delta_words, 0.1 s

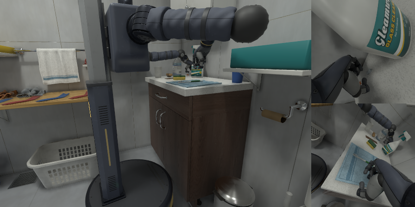R 231 47 867, 0 100 0, -16 0 99, 14, tips 17 26 106, 17 67 108, 6 43 74, -10 40 66, -21 39 59. L 330 106 1500, 0 88 47, -99 5 -9, 13, tips 17 -27 106, 18 -66 108, 6 -44 74, -10 -40 66, -21 -39 60. Base. Camera 1000, -1 26 97, 100 3 0

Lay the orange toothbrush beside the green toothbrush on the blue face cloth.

R right 0t500500500i499500500m500500500r500500500l500500500 L right 4 down 8 away 4 tipaway 2 cw 2 close 1t500500500i500500500m500500500r499500500l501500500 B500500500
